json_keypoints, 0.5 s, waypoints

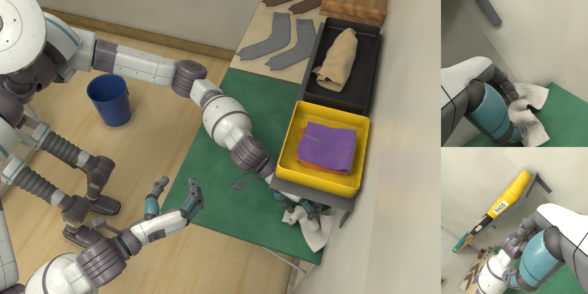R 708 -154 1101, -16 97 -17, 99 16 1, 49, tips 21 23 153, 30 93 155, 5 93 154. L 1031 -6 858, 43 -8 -90, -88 17 -44, 49, tips 21 -22 153, 30 -91 155, 6 -92 155. Base. Camera 962 -535 1918, -19 53 -83, 95 32 -1
{"right": {"points": [726.7, -270.4, 1121.5, 674.0, -159.2, 1100.7, 742.0, -148.2, 1101.1], "thumb": [21.0, 23.3, 152.9], "index": [30.2, 92.6, 154.7], "middle": [5.4, 92.7, 154.4]}, "left": {"points": [979.0, 4.2, 966.1, 1000.5, -0.2, 843.2, 1061.2, -11.8, 873.5], "thumb": [21.5, -22.5, 153.3], "index": [30.0, -91.5, 154.5], "middle": [5.6, -91.8, 154.7]}, "base": [0.0, 0.0, 0.000]}

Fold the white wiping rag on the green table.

{"right": {"thumb": [21.2, 23.7, 152.9], "index": [30.2, 92.7, 154.7], "middle": [5.4, 92.8, 154.4]}, "left": {"points": [977.2, 4.9, 963.4, 1005.5, -0.8, 843.9, 1052.5, -9.8, 867.3], "thumb": [21.6, -29.8, 153.3], "index": [30.0, -81.9, 154.6], "middle": [5.6, -82.2, 154.7]}, "base": [-0.2, 0.0, 0.000]}
